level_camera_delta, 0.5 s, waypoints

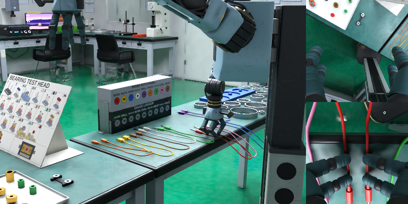R 263 542 1596, 0 100 0, -64 0 -77, 15, tips 19 -16 109, 19 15 109, -19 16 109, -19 -15 109. L -237 96 1094, 0 100 0, 20 0 98, 112, tips 19 66 131, 19 -66 131, -19 -66 131, -19 66 131. Base. Camera 538, 0 24 97, 100 0 0

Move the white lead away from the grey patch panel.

R403472507500500500507t500496500i500504500m500503499r500496500 L500499500 B500500500
